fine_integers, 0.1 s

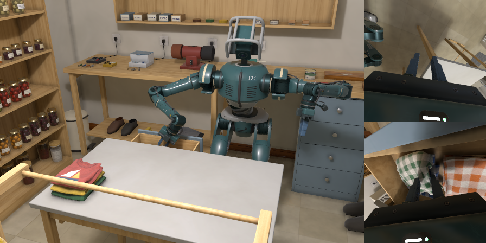R 397 -395 723, 5 -52 -85, 0 85 -52, 25. L 410 350 923, 26 -8 -96, 95 19 24, 29. Base. Camera 1990 285 1661, -86 -30 -41, -32 95 -2
39656,-39485,72299,-161,29798,-8414,2542,40951,35001,92264,18460,22105,1558,2892,0,0,0

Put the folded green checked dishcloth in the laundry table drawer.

39737,-39216,72625,-190,29941,-7959,3179,40966,34997,92288,18460,22104,1560,2892,1,0,0
